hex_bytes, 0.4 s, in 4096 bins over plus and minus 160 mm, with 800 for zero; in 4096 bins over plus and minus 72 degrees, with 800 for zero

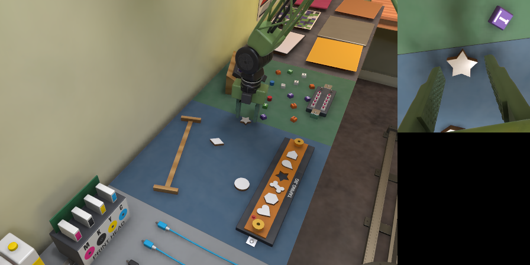R 164 734 894, 0 100 0, 92 0 -38, 52. Base. Camera 753, 0 67 74, 100 1 0

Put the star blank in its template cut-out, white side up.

8027FD88C80080080080B800800800
